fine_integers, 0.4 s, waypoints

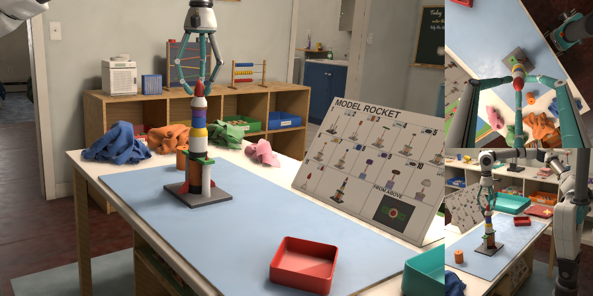R 567 -139 296, 0 0 -100, -35 94 0, 32, tips 0 -22 199, 19 11 199, -20 11 199. Camera -2 -1073 456, 55 79 -27, 83 -56 4
56730,-13886,29633,5578,-30905,-10,3157,0,-2217,19941,1902,1092,19909,-1958,1098,19933

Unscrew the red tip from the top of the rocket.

56701,-13886,29668,-8621,-30212,-22,2840,0,-1917,19941,1702,992,19908,-1758,998,19933
